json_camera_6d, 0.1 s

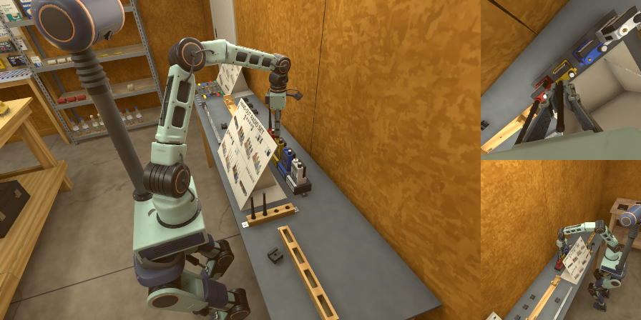R 162 -130 1084, 8 78 62, -17 62 -76, 13. Base. Camera 1590, -9 -79 -61
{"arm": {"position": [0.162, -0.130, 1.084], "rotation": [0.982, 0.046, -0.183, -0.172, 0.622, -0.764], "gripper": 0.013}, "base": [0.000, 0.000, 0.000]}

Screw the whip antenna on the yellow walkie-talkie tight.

{"arm": {"position": [0.162, -0.130, 1.084], "rotation": [0.789, 0.327, -0.521, -0.609, 0.527, -0.592], "gripper": 0.000}, "base": [0.000, 0.000, 0.000]}
